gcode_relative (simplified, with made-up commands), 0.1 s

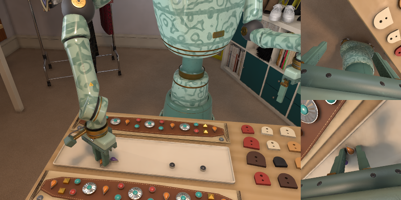R 293 -570 20, 0 -1 -100, -92 -39 0, 26. L 408 172 101, 0 0 -100, 0 -100 0, 110. Base. Camera 845 -683 628, -73 39 -57, 48 88 -1

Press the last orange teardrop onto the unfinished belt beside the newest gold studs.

T1 G91 G1 X-0.5 Y-0.2 Z0.1 A0.0 B0.0 C0.0 S0.0
